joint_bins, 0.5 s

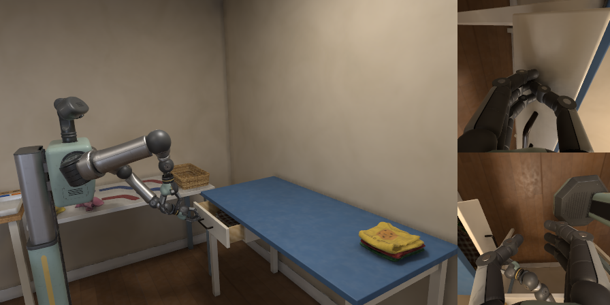R joints 111 30 -114 116 -69 8 -5, 470 -120 971, 4 2 -100, -100 1 -4, 35, tips 0 -27 145, 23 26 147, 0 25 147, -23 25 147. L joints 55 32 -108 70 22 -39 -88, 725 216 742, 88 1 -47, 47 1 88, 0, tips 0 2 142, 23 -1 145, 0 -10 149, -23 1 144. Torso joints 752. Base. Camera 93 -1565 1559, 44 88 -21, 89 -45 -5

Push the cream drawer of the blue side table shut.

128 128 128 128 128 128 128 71 128 128 128 128 128 128 128 128 128 128 128 128 130 107 127 84 123 148 139 0 128 126 127 128 130 127 128 130 127 128 129 127 128 128 128 128
